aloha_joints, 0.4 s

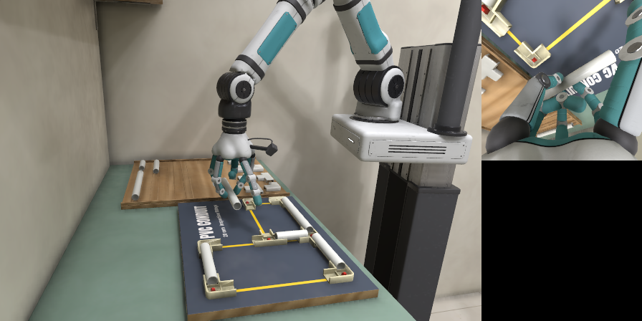R joints -31 30 110 -1 39 18, 493 257 80, 1 -1 -100, 97 23 1, 28, tips 0 -9 148, 111 -36 130, 17 23 147, -16 23 147, 20 6 93. Torso joints 728. Base. Camera 468 1035 387, 1 -96 -28, -100 -1 3
[-0.538, 0.531, 1.919, -0.011, 0.686, 0.317, 0.18, 0.000, -0.009, 0.148, 0.111, -0.036, 0.130, 0.017, 0.023, 0.147, -0.016, 0.023, 0.147, 0.020, 0.006, 0.093, 0.728, 0.000, 0.000, 0.000]

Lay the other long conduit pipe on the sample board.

[-0.685, 0.509, 2.006, -0.001, 0.625, 0.455, 0.08, 0.000, -0.002, 0.144, 0.112, -0.037, 0.129, 0.015, 0.017, 0.145, -0.013, 0.018, 0.144, 0.020, 0.006, 0.093, 0.728, 0.000, 0.000, 0.000]
